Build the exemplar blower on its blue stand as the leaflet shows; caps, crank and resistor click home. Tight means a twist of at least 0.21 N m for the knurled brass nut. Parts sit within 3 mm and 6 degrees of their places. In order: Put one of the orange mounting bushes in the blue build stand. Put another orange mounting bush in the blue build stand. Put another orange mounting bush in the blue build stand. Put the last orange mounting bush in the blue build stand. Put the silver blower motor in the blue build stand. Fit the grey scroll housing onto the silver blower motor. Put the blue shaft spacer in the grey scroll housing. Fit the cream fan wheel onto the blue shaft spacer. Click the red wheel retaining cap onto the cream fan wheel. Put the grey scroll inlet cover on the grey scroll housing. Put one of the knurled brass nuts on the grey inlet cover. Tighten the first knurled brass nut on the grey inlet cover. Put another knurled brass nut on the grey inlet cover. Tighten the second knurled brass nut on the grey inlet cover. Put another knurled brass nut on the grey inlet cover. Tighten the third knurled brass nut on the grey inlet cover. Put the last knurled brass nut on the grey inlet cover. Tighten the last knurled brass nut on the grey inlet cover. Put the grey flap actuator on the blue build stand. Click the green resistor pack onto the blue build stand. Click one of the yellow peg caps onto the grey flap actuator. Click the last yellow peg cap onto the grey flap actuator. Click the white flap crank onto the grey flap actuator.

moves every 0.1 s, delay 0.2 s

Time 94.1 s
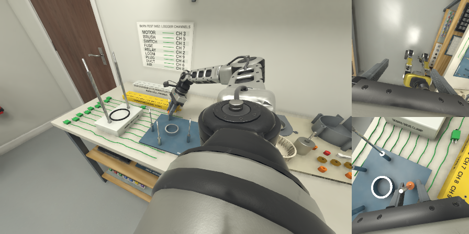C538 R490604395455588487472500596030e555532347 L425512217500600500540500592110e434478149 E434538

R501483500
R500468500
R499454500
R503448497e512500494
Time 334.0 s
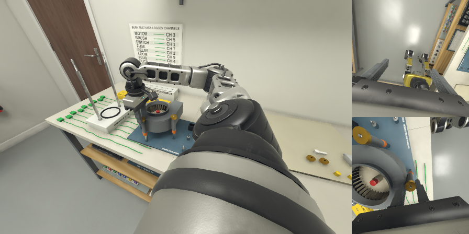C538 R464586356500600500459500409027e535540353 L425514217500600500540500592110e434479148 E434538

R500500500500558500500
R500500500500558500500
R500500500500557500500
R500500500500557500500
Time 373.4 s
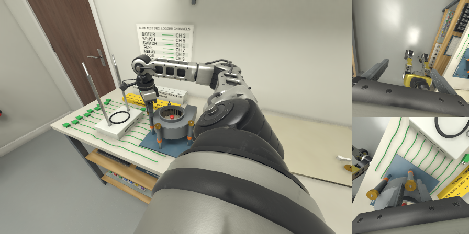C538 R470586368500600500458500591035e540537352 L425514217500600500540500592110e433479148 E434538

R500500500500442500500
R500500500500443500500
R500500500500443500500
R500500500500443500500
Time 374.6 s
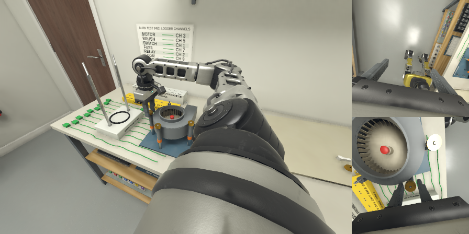C538 R470586368500600500459500409035e541537352 L425514217500600500540500592110e434479148 E434538

R500500500500539500500
R500500500500551499500
R500500500500555499500
R500500500500557500500
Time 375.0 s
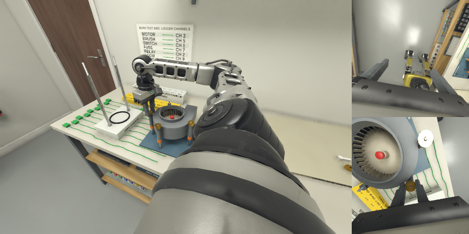C538 R470586368500600500437500422025e541537352 L425514217500600500540500592110e434479148 E434538

R500500501500557500500
R500500501500557500500
R501500501500558500500
R501500501500558500500
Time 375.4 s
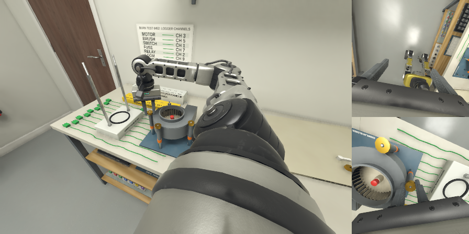C538 R470586368500600500402500482025e540538352 L425514217500600500540500592110e434479148 E434538

R501500501500558500500
R501500500500557500500e501496501
R501500500500557500500
R502500500499558500500
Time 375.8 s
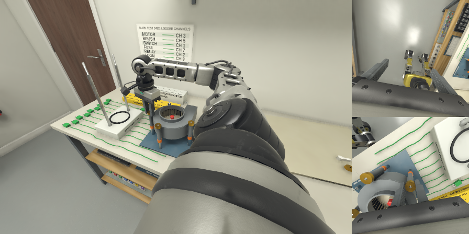C538 R470586368500600500428500569025e540538352 L425515217500600500540500592110e434479148 E434538

R502500500499558500500
R502500500500558500500
R502500499499557500500
R502500499499557500500
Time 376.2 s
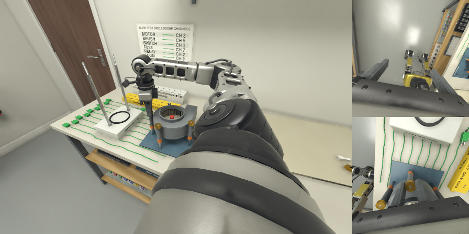C538 R470586368500600500503500600025e540537352 L425514217500600500540500592110e434479148 E434538

R502500499499558500500
R502500499499558500500
R502500499499557500500
R501500499499557500500
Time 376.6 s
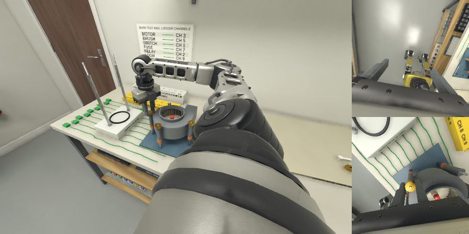C538 R470586369500600501576500565025e540537352 L425514217500600500540500592110e434479148 E434538

R501500498499557500500
R501500498499558500500
R501500498499558500500
R501500498499557501500
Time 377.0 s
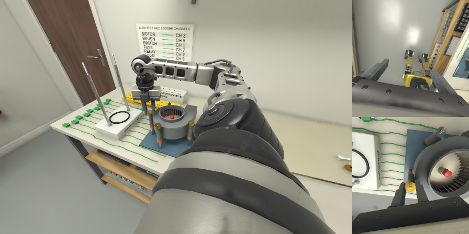C538 R470586369500600501600500497025e540537352 L425514217500600500540500592110e434479148 E434538

R500500499499557501500
R500500499500557500500
R500500499500554500500
R500499499500534500500
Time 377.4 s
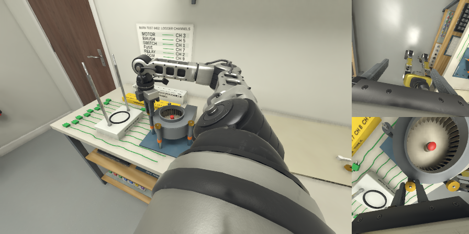C538 R470586369500600500556500417025e540537352 L425514217500600500540500592110e434479148 E434538

R500499499500513500500
hold
hold
R500499499500481500510
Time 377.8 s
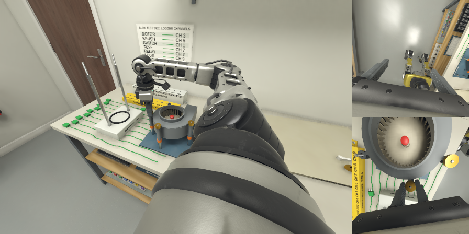C538 R470586368500600500509500400025e540537352 L425514217500600500540500592110e434479148 E434538

R500499499500461500500
R500500500500449500500
R500500501500445500500
R500500500500443500500
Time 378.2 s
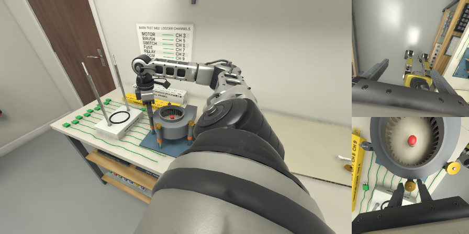C538 R470586368500600500534500406035e540537352 L425514217500600500540500592110e434479148 E434538

R500500500500443500500
R500500500500443500500
R500500500500443500500
R500500500500442500500
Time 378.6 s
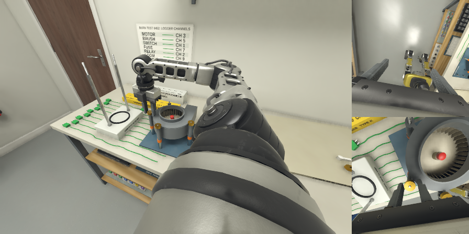C538 R470586368500600500592500461035e540537352 L425514217500600500540500592110e434479148 E434538

R500500500500442500500
R500500500500443500500
R500500500500443500500
R500500500500442500500
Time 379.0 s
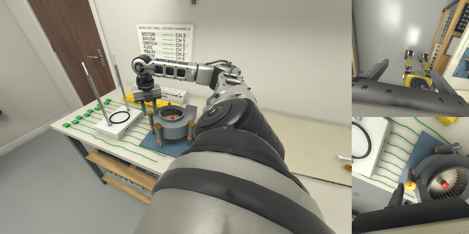C538 R470586368500600500591500542035e540538352 L425514217500600500540500592110e434479148 E434538

R500500500500442501500
R500500500500443501500
R500500500500443500500e501496501
R500500500500443500500
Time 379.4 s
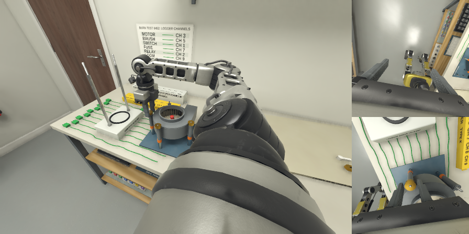C538 R470586368500600500539500592035e540538352 L425514217500600500540500592110e434479148 E434538

R500500501500443500500
R500500500500443500500
R499500500500442500500
R500500500500442500500
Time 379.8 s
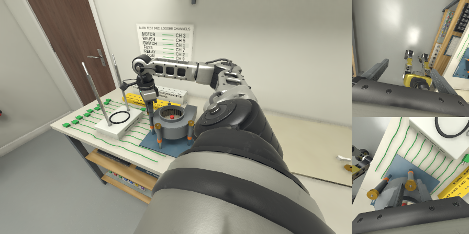C538 R470586368500600500449500586035e540537352 L425514217500600500540500592110e434479148 E434538

R500500500500443500500
R500500500500443500500
R500500500500442500500
R500500500500442500500
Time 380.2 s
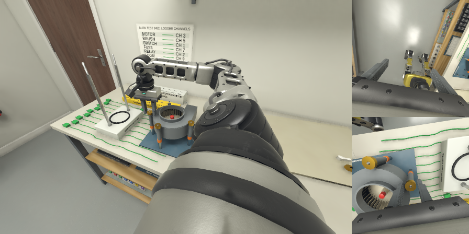C538 R470586368500600500402500519035e540537352 L425514217500600500540500592110e434479148 E434538

R500500500500443500500
R500500500500443500500
R500500500500447500500
R500500500500466500500
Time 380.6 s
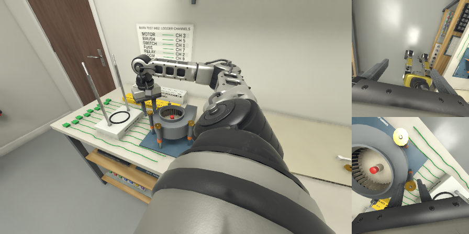C538 R470586368500600500420500440035e540537352 L425514217500600500540500592110e434479148 E434538

R500500500500487500500
hold
R500500500500500500500
R500500500500500500492
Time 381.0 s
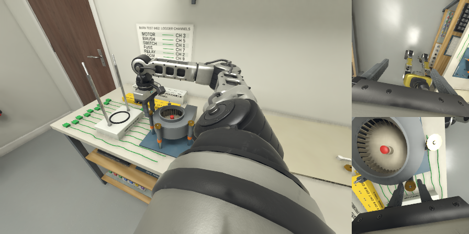C538 R470586368500600500459500409035e540537352 L425514217500600500540500592110e434479148 E434538

hold
hold
R500500500500500500492
hold
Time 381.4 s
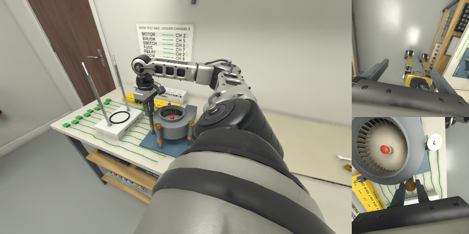C538 R470586368500600500460500408027e540537352 L425514217500600500540500592110e434479148 E434538

R500500500500500500492
R500500500500502500500
R500500500500511500500
R500500500500523500500
R500500500500539500500
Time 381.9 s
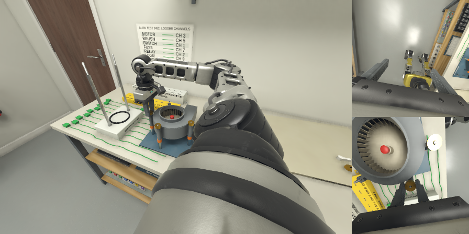C538 R470586368500600500460500408027e540537352 L425514217500600500540500592110e434479148 E434538

R500500500500551500500
R500500500500556500500
R500500500500557500500
R501500500500557500500
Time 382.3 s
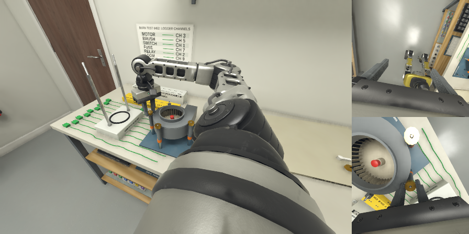C538 R470586368500600500419500441027e540537352 L425514217500600500540500592110e434479148 E434538

R501500500500558500500
R501500500500558500500
R501500500500557500500
R501500500500557500500
